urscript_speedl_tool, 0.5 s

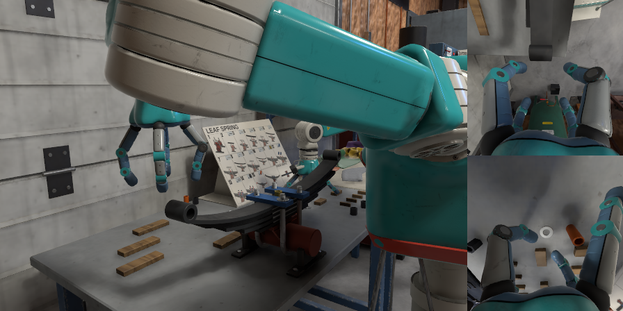R 236 342 1132, 0 100 -1, -5 1 100, 33, tips 0 -23 111, 96 0 109, 0 23 111, -96 0 109. L -107 119 518, 1 100 0, 99 -1 13, 77, tips 0 45 123, 45 0 123, 0 -45 123, -45 0 123. Base. Camera 381, 0 17 98, 100 3 0

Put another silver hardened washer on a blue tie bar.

speedl(in_tool([0.001, 0.006, 0.068, 0.00, 0.00, 0.00]), a=5) # right
rq_move(181) # right
set_thumb([0.000, -0.004, 0.000]) # right
set_index([0.000, 0.000, 0.000]) # right
set_middle([0.000, 0.004, 0.000]) # right
set_ring([0.000, 0.000, 0.000]) # right
speedl(in_tool([0.000, 0.000, 0.000, 0.00, 0.00, 0.00]), a=5) # left
rq_move(100) # left
set_thumb([0.000, 0.000, 0.000]) # left
set_index([0.000, 0.000, 0.000]) # left
set_middle([0.000, 0.000, 0.000]) # left
set_ring([0.000, 0.000, 0.000]) # left
set_base([0.000, 0.000, 0.000])
